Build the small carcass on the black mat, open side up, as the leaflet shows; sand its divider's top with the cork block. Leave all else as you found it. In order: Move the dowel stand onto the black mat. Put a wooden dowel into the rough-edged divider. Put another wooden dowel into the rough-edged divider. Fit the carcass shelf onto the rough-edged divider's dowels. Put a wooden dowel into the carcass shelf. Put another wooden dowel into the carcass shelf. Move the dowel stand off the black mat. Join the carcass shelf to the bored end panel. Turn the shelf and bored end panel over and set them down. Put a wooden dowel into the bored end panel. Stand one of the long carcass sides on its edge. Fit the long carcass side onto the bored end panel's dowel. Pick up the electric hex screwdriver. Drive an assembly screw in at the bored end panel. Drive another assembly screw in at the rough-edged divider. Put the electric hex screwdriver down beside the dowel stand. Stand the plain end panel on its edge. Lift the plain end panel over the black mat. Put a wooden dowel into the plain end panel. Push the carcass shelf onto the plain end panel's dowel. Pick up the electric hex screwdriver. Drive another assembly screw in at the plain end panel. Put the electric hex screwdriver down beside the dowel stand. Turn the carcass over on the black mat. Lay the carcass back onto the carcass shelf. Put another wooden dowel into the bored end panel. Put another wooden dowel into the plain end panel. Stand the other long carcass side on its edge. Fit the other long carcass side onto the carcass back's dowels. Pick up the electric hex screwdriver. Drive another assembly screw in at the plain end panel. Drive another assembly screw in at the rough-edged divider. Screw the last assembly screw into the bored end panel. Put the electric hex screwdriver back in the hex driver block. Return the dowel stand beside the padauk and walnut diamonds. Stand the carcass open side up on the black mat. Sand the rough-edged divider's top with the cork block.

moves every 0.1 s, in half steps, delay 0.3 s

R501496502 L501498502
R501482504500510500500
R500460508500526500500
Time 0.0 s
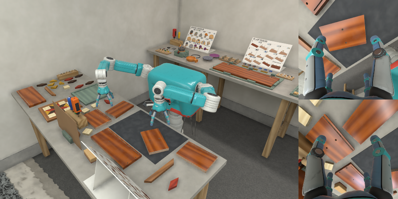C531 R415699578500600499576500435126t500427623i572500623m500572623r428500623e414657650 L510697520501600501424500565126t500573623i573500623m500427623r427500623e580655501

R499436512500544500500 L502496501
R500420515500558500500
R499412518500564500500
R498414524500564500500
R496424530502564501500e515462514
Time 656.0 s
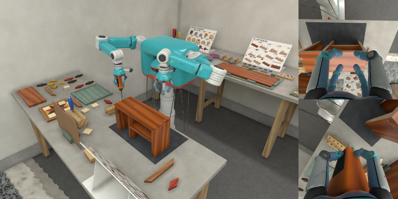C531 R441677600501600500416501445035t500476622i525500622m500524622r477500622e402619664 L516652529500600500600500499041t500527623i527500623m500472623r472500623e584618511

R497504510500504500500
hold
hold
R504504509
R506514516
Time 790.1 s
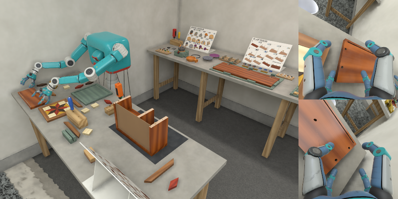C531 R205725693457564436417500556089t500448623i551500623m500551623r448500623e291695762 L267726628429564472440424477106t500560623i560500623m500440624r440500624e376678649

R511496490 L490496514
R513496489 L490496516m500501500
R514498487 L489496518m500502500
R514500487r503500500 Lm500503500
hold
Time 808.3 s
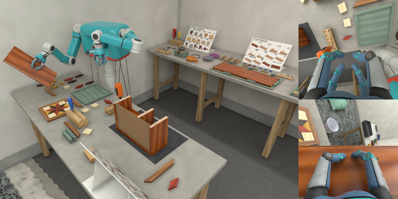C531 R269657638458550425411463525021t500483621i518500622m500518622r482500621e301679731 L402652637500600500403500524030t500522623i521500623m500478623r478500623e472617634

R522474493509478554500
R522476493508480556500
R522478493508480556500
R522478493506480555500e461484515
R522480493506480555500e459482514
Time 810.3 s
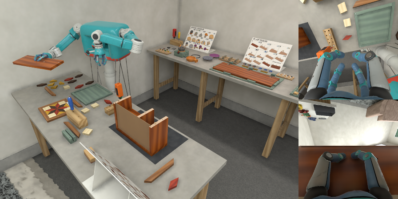C531 R284643631467500406567430477021t500483621i518500622m500518622r482500621e269662744 L402652637500600500403500524030t500522623i521500623m500478623r478500623e472617634

R501496504
R503496505
R503496505
hold
hold
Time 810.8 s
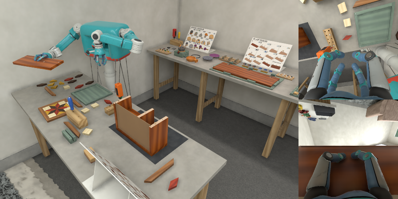C531 R284643631467500406567429476021t500483621i518500622m500518622r482500621e270662744 L402652637500600500403500524030t500522623i521500623m500478623r478500623e472617634

Rt500527481i460501462m500460461r539501463
R501488502e510508501 L501492502
R501474502e529516501 L501476502e500484500
R503458503e539512500 L501460502e498470499
R503448503e540502498 L503452505e498464499
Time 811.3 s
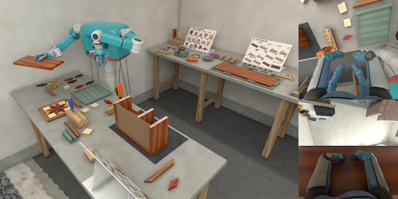C531 R284643631467500406567429476021t500483621i518500622m500518622r482500621e270663744 L402652637500600500403500524030t500522623i521500623m500478623r478500623e472616634

R503448505e538496496 L503452505e498462499
R501454502e538494497 L501458502e498464499
R501468502e539496502 L501470502e500472500
Re531506502
L501498502
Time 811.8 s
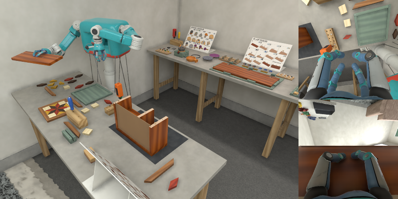C531 R284632631467500406567429476022t500483621i518500622m500518622r482500621e281664743 L402641637500600500403500524030t500522623i521500623m500478623r478500623e472607634

hold
hold
hold
B500500501
R503494503 B499500506
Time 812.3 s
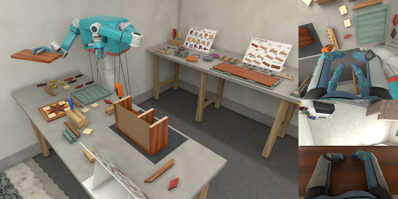C531 R284630631467500406567429476022t500483621i518500622m500518622r482500621e284664743 L402639637500600500403500524030t500522623i521500623m500478623r478500623e472605634

B497500514
B494500523
L507496506 B492501532
R505492505t500526482i460501462m501460460r539501462 B491502539
R504494501 B490503547
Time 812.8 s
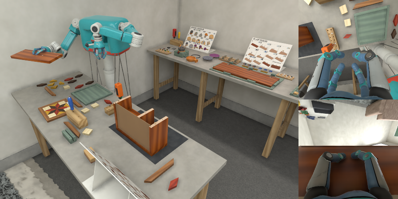C531 R287630629469500405567429478022t500483621i518500622m500518622r482500621e285664741 L405639638500600500402500522030t500522623i521500623m500478623r478500623e476605638

B488504556
L502498501 B486505565
R503494503 B485507573
B484508583
L501496502 B483509593
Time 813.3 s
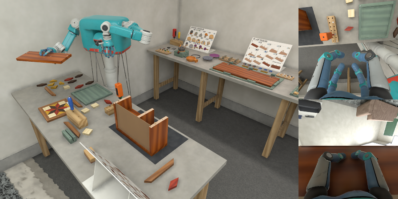C531 R307630621483500401570429488022t500483621i518500622m500518622r482500621e289664730 L422639647500600500400500507030t500522623i521500623m500478623r478500623e493605659

R502494501 B484511601
L503498503 B484512605
L501498502500498500500 B483514609
R501494504 B483517608
B482519608
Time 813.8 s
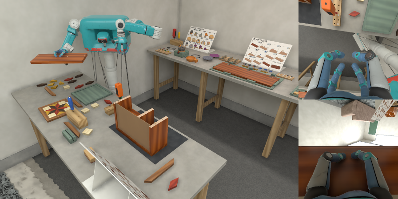C531 R341630614507500400570429505022t500483621i518500622m500518622r482500621e298664714 L447639667500600500401500483030t500522623i521500623m500478623r478500623e514605697

B482522607
B482524605
B483526603
R499496502 B484529598
B484531595
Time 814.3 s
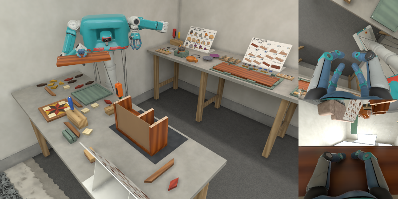C531 R385630613537500407566429526022t500483621i518500622m500518622r482500621e314664696 L470639696500600500411500454030t500522623i521500623m500478623r478500623e525605744

L500498500 B484533592
B486536584
B487538577
B488540567
R497496497 L498498499500502500500 B489542559
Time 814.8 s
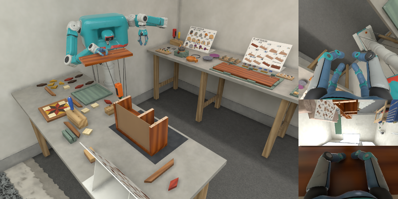C531 R421630622559500419557429542022t500483621i518500622m500518622r482500621e331664685 L482639723500600500426500433030t500522623i521500623m500478623r478500623e524605782

L498496501 B491543552
B493545536
R500496500t500526483i460501462r539501463 B494547516
Ri460501462r539501463 L497498497 B496548504
R491494502i460501461m501460459r539501462 L494496500 B499549501
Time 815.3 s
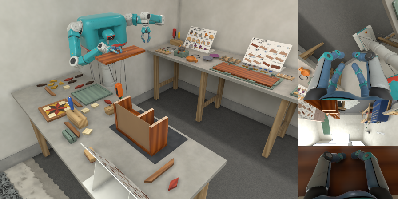C531 R445630632572500431549429551022t500483621i518500622m500518622r482500621e344664678 L488639743500600500438500421030t500522623i521500623m500478623r478500623e519605806

Ri460501461m501460459r539501462 B503550488
R500496500i460501461m501460459r539501462 B508550479
R497496497i460501461m501460459r539501462 B512550479
Ri460501461m501460459r539501462 B516550480
Ri460501461m501460459r539501462 L497496503 B521549480
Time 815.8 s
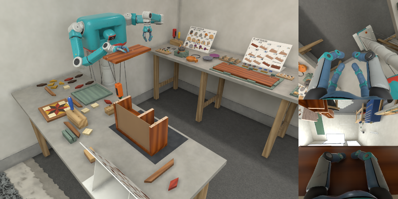C531 R454630634576500435546429554022t500483621i518500622m500518622r482500621e350664673 L491639746500600500443500418030t500522623i521500623m500478623r478500623e519605809

Ri460501461m501460459r539501462 B526549480
Ri460501461m501460459r539501462 B531548481
R501496498500500500500i460501461m501460459r539501462 B535548482
Ri460501461m501460459r539501462 B539547482
Ri460501461m501460459r539501462 B543547482
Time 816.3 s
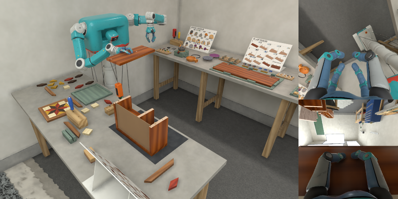C531 R463630624576500436545429554022t500483621i518500622m500518622r482500621e360664662 L500639737500600500443500418030t500522623i521500623m500478623r478500623e528605799

Ri460501461m501460459r539501462 B546546482
R498496501i460501461m501460459r539501462 B550545482
Ri460501462m501460459r539501463 B553545483
Ri460501462m501460459r539501463 B556544483
Ri460501462m501460459r539501463 B559543483
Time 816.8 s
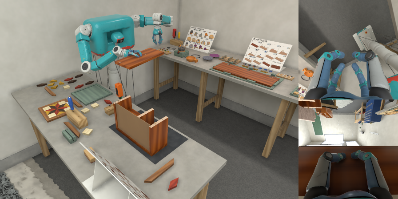C531 R482630607578500437545429555022t500483621i518500622m500518622r482500621e379664642 L516639720500600500445500417030t500522623i521500623m500478623r478500623e545605783

Ri460501461m501460459r539501462 B562542484
Ri460501461m501460459r539501462 B564541484
Ri460501461m501460459r539501462 B566541484
Ri460501461m501460459r539501462 B569540485
Ri460501461m501460459r539501462 B570539485
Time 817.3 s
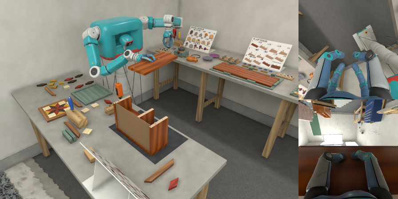C531 R507630584579500438544429556022t500483621i518500622m500518622r482500621e404664617 L539639698500600500446500416030t500522623i521500623m500478623r478500623e567605761

Ri460501461m501460459r539501462 B571538485
Ri460501461m501460459r539501462 B572537485
Ri460501461m501460459r539501462 B574536485
Rt500525483i460501461m501460459r539501462 B574535485
Ri460501461m501460459r539501462 B575534485
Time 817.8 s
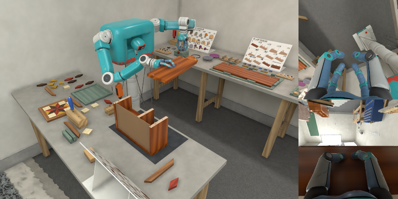C531 R538630558580500440542429557022t500483621i518500622m500518622r482500621e434664588 L567639672500600500448500414030t500522623i521500623m500478623r478500623e593605736

Ri460501461m501460459r539501462 B575533485
Ri460501461m501460458r539501462 B575532485
Ri460501461m501460458r539501462 B575531484
Ri460501461m501460458r539501462 B574531484
Ri460501461m501460458r539501462 B574530485
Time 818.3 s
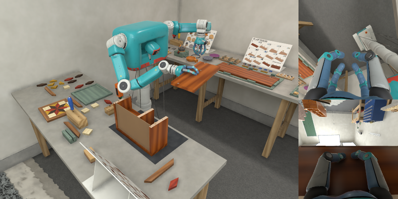C531 R571630531582500443541429558022t500483621i518500622m500518621r482500621e466664559 L597639646500600500451500413030t500522623i521500623m500478623r478500623e621605711

Ri460501461m501460458r539501462 L498498501 B572529485
Ri460501461m501460458r539501462 B571528484
Ri460501461m501460458r539501462 B569527484
Ri460501461m501460458r539501462 B567526484
Ri460501461m501460458r539501462 B565525484
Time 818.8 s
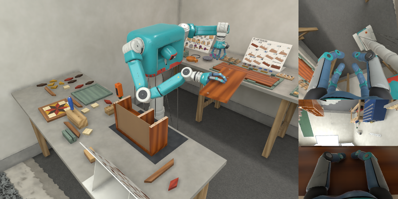C531 R603630506583500445539429559022t500483621i518500622m500518621r482500621e498664531 L626639622500600500453500412030t500522623i521500623m500478623r478500623e649605687

Ri460501461m501460458r539501462 B562525483
Ri460501461m501460458r539501462 B560524483
Ri460501461m501460458r539501462 B557523483
R498494501i460501461m501460458r539501462 B554523483
Ri460501461m501460458r539501462 B552522482
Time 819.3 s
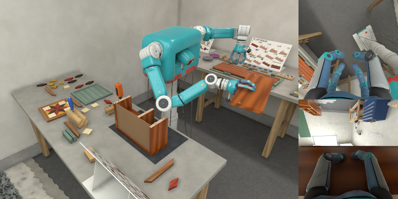C531 R633630485584500446538429560022t500483621i518500622m500518621r482500621e526664508 L653639601500600500455500411030t500522623i521500623m500478623r478500623e674605666

Ri460501461m501460458r539501462 B547521481
Ri460501461m501460458r539501462 B544521481
Ri460501461m501460458r539501462 B541520481
Ri460501461m501460458r539501462 B537520481
Ri460501461m501460458r539501462 B533520480
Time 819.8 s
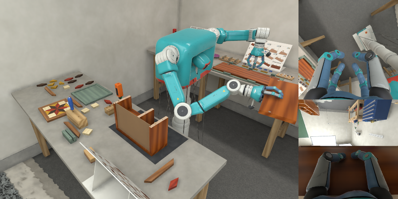C531 R656630468585500448537429560022t500483621i518500622m500518621r482500621e548664490 L674639585500600500456500410030t500522623i521500623m500478623r478500623e693605652

Ri460501461m501460458r539501462 B528519480
Rt500525484i460501461m501460458r539501463 L495496503 B524519479
Ri460501461m501460458r539501463 B521519479
Ri460501461m501460458r539501463 B516519478
Ri460501461m501460458r539501463 B511519478
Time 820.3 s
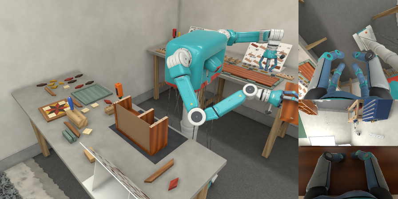C531 R671630458586500449536429561022t500483621i518500622m500518621r482500621e561664480 L688639575500600500458500409030t500522623i521500623m500478623r478500623e705605643

Ri460501461m501460458r539501463 B507519479
R493492504i460501461m501460458r539501463 B504518484
Ri460501461m501460458r539501463 B502517489
Ri460501461m501460458r539501463 B501517488
Ri460501461m501460458r539501463 B501516485
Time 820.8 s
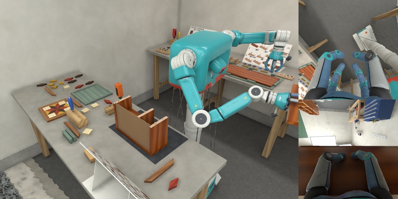C531 R671630452584500446538429560022t500483621i518500622m500518621r482500621e561664478 L692639569500600500455500411030t500522623i521500623m500478623r478500623e710605636

Ri460501461m501460458r539501463 B502515482
Ri460501461m501460458r539501463 B502515476
Ri460501461m501460458r539501463 B501514468
R496496501i460501461m501460458r539501463 B501513465
Ri460501461m501460458r539501463 B501512462
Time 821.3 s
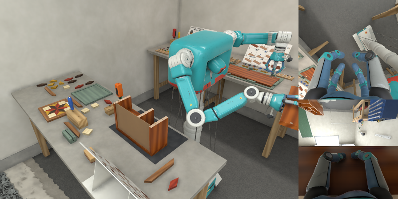C531 R664630448581500442541429558022t500483621i518500622m500518621r482500621e555664480 L691639563500600500450500413030t500522623i521500623m500478623r478500623e714605627

Ri460501461m501460458r539501463 B501510456
Ri460501461m501460458r539501463 B501509452
R498494499i460501461m501460458r539501463 L498496499 B500507447
Ri460501461m501460458r539501463 B500505444
Ri460501461m501460458r539501463 L498498501 B501503441
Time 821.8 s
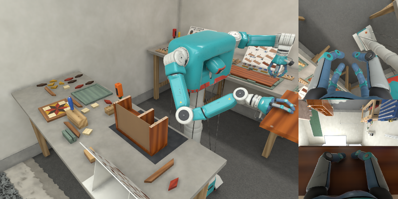C531 R643630439571500430550429551022t500483621i518500622m500518621r482500621e540664487 L687639548500600500437500422030t500522623i521500623m500478623r478500623e720605607

Ri460501461m501460458r539501463 B501501436
R498496501i460501461m501460458r539501463 B500499432
Ri460501461m501460458r539501463 L498496501 B501497429
Ri460501461m501460458r539501463 B501494428
Ri460501461m501460458r539501463 B501492424
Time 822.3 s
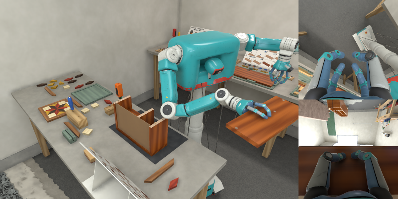C531 R610630430554500416560429538022t500483621i518500622m500518621r482500621e519664501 L678639526500600500421500438030t500522623i521500623m500478623r478500623e723605575

Ri460501461m501460458r539501463 B501489421
Ri460501461m501460458r539501463 B501487422
Ri460501460m501460457r539501462 B501484423
Ri460501460m501460457r539501462 B502481420
R498496501500502500500i460501460m501460457r539501462 B502478421
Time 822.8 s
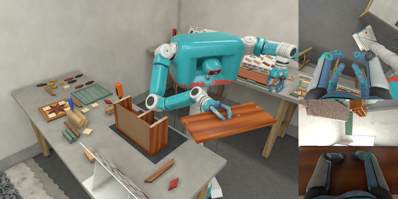C531 R566630429527500404568429519022t500483621i518500622m500518621r482500621e500664523 L659639502500600500407500464030t500522623i521500623m500478623r478500623e717605536

Ri460501461m502460458r539501463 L496498499 B502475425
R501494502i460501460m502460457r539501462 B502472423
Ri460501460m502460457r539501462 B502469427
Ri460501460m502460457r539501462 B502465432
Ri460501460m502460457r539501462 B501463433
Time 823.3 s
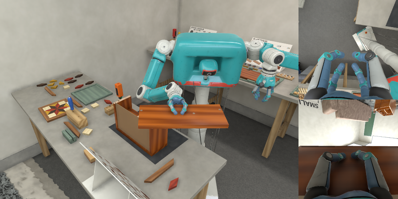C531 R518630443493500400571430495022t500483621i518500622m500518621r482500621e487664554 L630639481500600500400500496030t500522623i521500623m500478623r478500623e695605493

Ri460501460m502460457r539501462 B501460437
Ri460501460m502460457r539501462 B501456440
Ri460501461m502460458r539501463 B501453442
Ri460501460m502460457r539501462 B500450446
Ri460501460m502460457r539501462 B499448448
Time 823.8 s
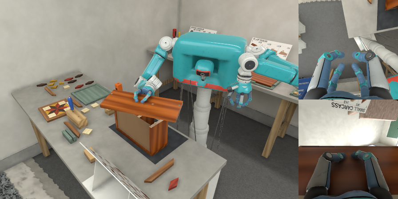C531 R478630469462500408566430473022t500483621i518500622m500518621r482500621e484664583 L596639469500600500404500528030t500522623i521500623m500478623r478500623e662605460

Ri460501461m502460458r539501463 B499445452
Ri460501460m502460457r539501462 B499442455
Ri460501460m502460457r539501462 B499440457
Ri460501460m502460457r539501462 L501498502 B498437461
R502494501i460501460m502460457r539501462 B498435464
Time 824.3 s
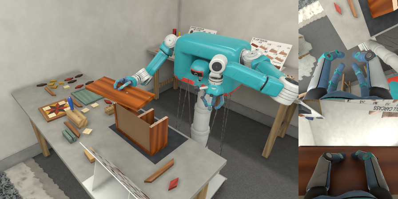C531 R451630500438500422556430456022t500483621i518500622m500518621r482500621e488664607 L565639467500600500416500554030t500522623i521500623m500478623r478500623e626605440

Ri460501461m502460458r539501463 B499433462
Ri460501460m502460457r539501462 B500432449
Ri460501460m502460457r539501463 B502430449
Ri460501460m502460457r539501463 B505429460
Ri460501460m502460457r539501463 B507428471
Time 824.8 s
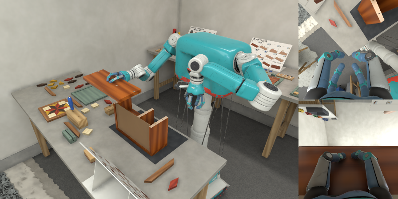C531 R440630522425500434547430447022t500483621i518500622m500518621r482500621e495664622 L547639471500600500426500568030t500522623i521500623m500478623r478500623e602605434

Rt501524485i460501461m502460458r539501463 B508426488
Ri460501461m502460458r539501463 B507424496
R506492502i460501460m502460457r539501463 B507423502
Ri460501460m502460457r539501463 B506422506
R504494499500498500500i460501460m502460457r539501463 L504496499 B505422511
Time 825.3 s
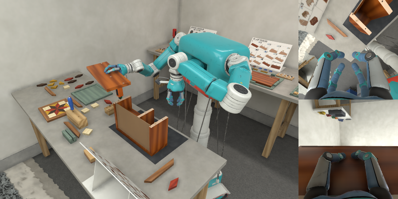C531 R431630548414500449536430439022t500483621i518500622m500518621r482500621e503664635 L526639478500600500440500580030t500522623i521500623m500478623r478500623e577605431

Ri460501460m502460457r539501463 B504422509
R508492500i460501460m502460457r539501463 L508496500
Ri460501460m502460457r539501463
Ri460501460m502460457r539501463 L497498505
Ri460501460m502460457r539501463
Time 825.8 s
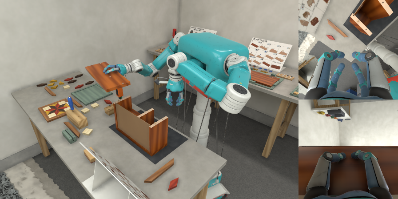C531 R432630543416500445539430440022t500483621i518500622m500518621r482500621e501664633 L529639476500600500438500578030t500522623i521500623m500478623r478500623e582605431

Ri460501460m502460457r539501463 L501498498
Ri460501460m502460457r539501463
Ri460501460m502460457r539501463 L513496499
Ri460501460m502460457r539501463
R496498509i460501460m502460457r539501463
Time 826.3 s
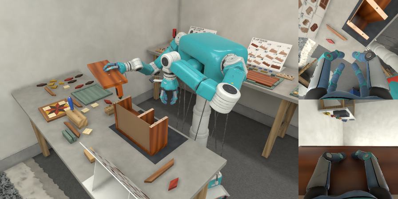C531 R429631548415501448537430439022t500483621i518500622m500518621r482500621e499664632 L525639478500600500440500580030t500522623i521500623m500478623r478500623e582605431

R495500503i460501460m502460457r539501463 Lt500499500i499500500m500501500r501500500 B500500501
R518508488500496500500i460501460m502460457r539501463 L498502499500486500500t500496500i496500500m500504500r504500500e502490499
R552518466499494502500i460501460m502460457r539501463 L511506497501468502500e509468498
R583534458498488501500i460501460m502460457r539501464 L508506500499448502500t500496500i496500500m500504500r505500500e509462498
R576562476498492499500i460501460m502460457r539501463 L479514511500438500500t500496500i496500500m500504500r505500500e488482505
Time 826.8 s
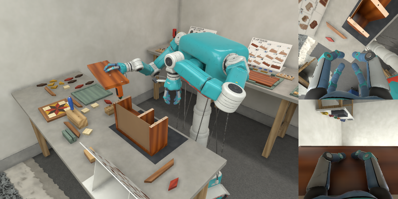C531 R430631549415501448537429439022t500483622i518500622m500518621r482500621e503665635 L525639479500600500439500579029t500521623i521500623m500479623r479500623e580605432

R578566485498492501500i460501460m502460457r539501463 L465516516500434500500t500496500i496500500m500504500r505500500
R589566484499492502500i460501460m502460457r539501463 L473518518502434501500t500496500i496500500m500504500r505500500
R596558482499492502500i460501460m502460457r539501463 L479514515501434502500t500496500i496500500m500505500r505500500
R594562481498492499500t501525485i460501460m502460458r539501464 L478516515499432502500t500496500i496500500m500505500r505500500
R586566479498492499500i460501460m502460458r539501464 L471518515500432500500t500496500i495500500m500505500r505500500
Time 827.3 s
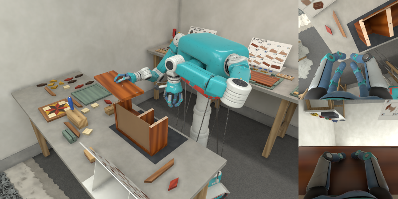C531 R451646537421500439544429444022t500483622i518500622m500518621r482500621e517677633 L524644479500600500406500534017t500515623i515500623m500484623r485500623e579601434

R582568478499492502500t501525485i460501460m502460458r539501464 L472518513500432500500t500496500i495500500m500505500r505500500
R565564482499492502500t501525484i460501460m502460457r539501463 L476516512500432500500t500496500i495500500m500505500r506500500
R537560491t501525484i460501460m502460457r539501463 L480514513499432502500t500496500i495500500m500505500r506500500
R515542500t501525484i460501460m502460457r539501463 L478516515499430502500t500495500i495500500m500506500
R502516501t501525484i460501460m502460457r539501463 L476518512500430500500t500494499i494500499m500506499
